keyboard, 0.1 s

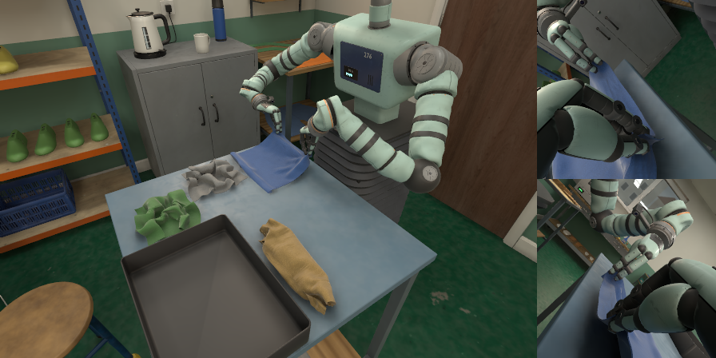R 32 519 981, 29 84 -47, 44 -55 -72, 0, tips 12 37 105, 18 41 105, 3 42 107. L 123 518 833, 0 100 0, 53 0 -85, 0, tips 15 -34 106, 23 -42 105, 7 -41 106. Base. Camera 576, -1 60 80, 100 1 0

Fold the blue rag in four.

R> d8 f7 w5 L> d8 f7 w5
